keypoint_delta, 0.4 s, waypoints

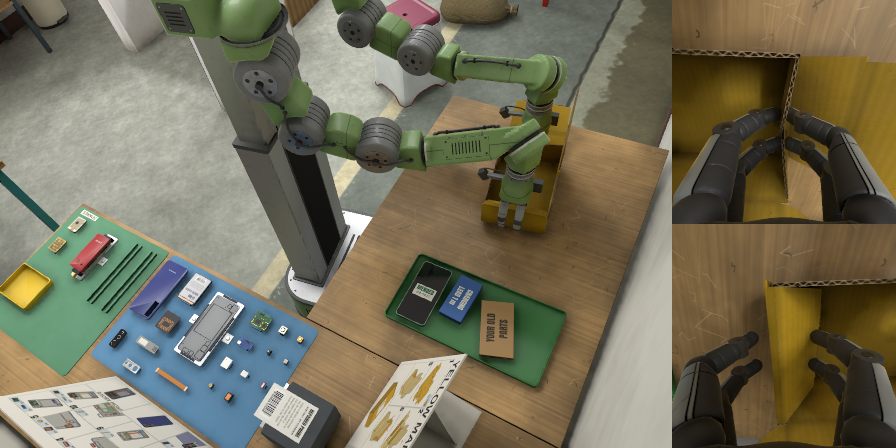R 248 1080 759, 0 100 0, 39 0 92, 56, tips 18 -35 147, 18 37 146, -18 37 146, -18 -35 146. L 335 1086 959, 1 100 -1, 38 0 93, 0, tips 19 5 146, 18 -9 145, -18 -7 142, -18 7 142. Base. Camera 1128, -14 80 58, 98 17 0

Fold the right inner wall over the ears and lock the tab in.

R500504499503501504499501494t500506500i500500501m500501501r500505500 L500502499500501505497501497t500499497i500510496m500509496r500491496 B500500500
